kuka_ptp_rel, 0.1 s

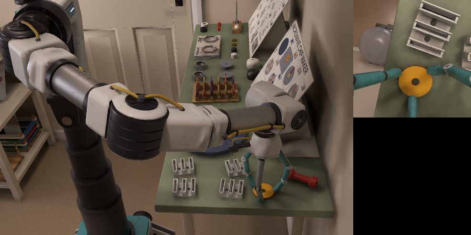R joints 83 44 -101 81 -93 73 145, 567 -220 872, 0 0 -100, 30 95 0, 49, tips 0 -27 200, 29 17 199, -28 17 199. Torso joints 429. Base. Camera 477 -1017 1680, -13 81 -57, 99 9 -9

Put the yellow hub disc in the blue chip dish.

PTP_REL {A1 0.19, A2 0.07, A3 0.05, A4 0.20, A5 0.06, A6 0.21, A7 0.10}
GRIP(33.3)
SET_thumb({thumb_x 0.0, thumb_y 1.3, thumb_z 0.5})
SET_index({index_x -1.3, index_y -1.4, index_z 0.5})
SET_middle({middle_x 1.3, middle_y -0.3, middle_z -0.4})
